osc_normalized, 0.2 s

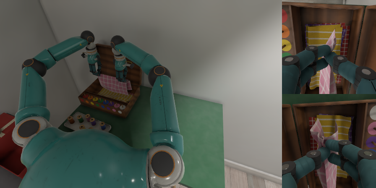R 576 76 955, 3 0 -100, -99 14 -3, 0, tips 0 -7 142, 12 3 144, -12 5 144. L 605 262 959, 3 0 -100, 99 -15 3, 0, tips 0 3 145, 12 -6 146, -12 -8 147. Base. Camera -76 -214 1479, 71 20 -68, 24 -97 -3

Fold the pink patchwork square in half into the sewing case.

[0.026, 0.000, -0.040, -0.008, -0.037, 0.002, 1.00, 0.000, 0.000, 0.000, 0.000, 0.000, 0.000, 0.000, 0.000, 0.000, 0.028, -0.005, -0.040, -0.005, -0.036, 0.000, 1.00, 0.000, 0.000, 0.000, 0.000, 0.000, 0.000, 0.000, 0.000, 0.000, 0.000, 0.000, 0.000]
